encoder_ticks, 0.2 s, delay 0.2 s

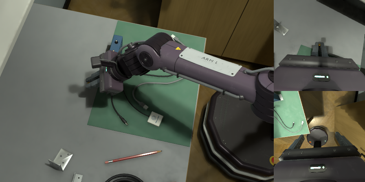R joints 133 18 -120 91 -75 40 157, 503 -91 1052, 0 0 -100, 0 -100 0, 110. L joints 105 50 -123 78 -39 -10 -41, 705 370 902, 62 8 -78, 31 -94 15, 8. Torso joints 670. Camera 496 846 1834, 7 -46 -88, -96 -26 6
3563,2257,683,3084,1189,2503,3834,110,3243,2621,653,2939,1599,1937,1587,8,670

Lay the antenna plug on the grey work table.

3564,2257,682,3083,1188,2505,3832,110,3149,2640,658,2867,1790,2022,1259,0,669
